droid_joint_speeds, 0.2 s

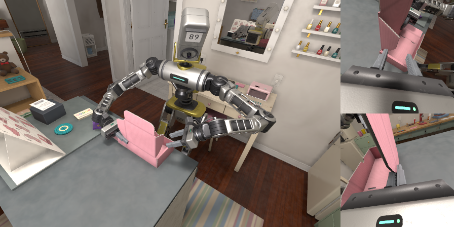R joints 51 35 -52 79 -53 56 -74, 524 -44 60, 8 97 -24, 100 -9 -1, 3. L joints 70 65 -63 104 -60 58 -43, 471 165 140, 22 -79 -57, -96 -29 2, 50. Torso joints 373. Base. Camera 941 389 670, -71 -37 -60, -50 86 7

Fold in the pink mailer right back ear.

[0.02, 0.01, 0.00, 0.02, 0.00, 0.00, 0.03, 1.00, 0.59, 0.34, -0.80, 0.92, -1.44, -0.94, 2.20, 0.55, -0.010, 0.000, 0.000, 0.00]
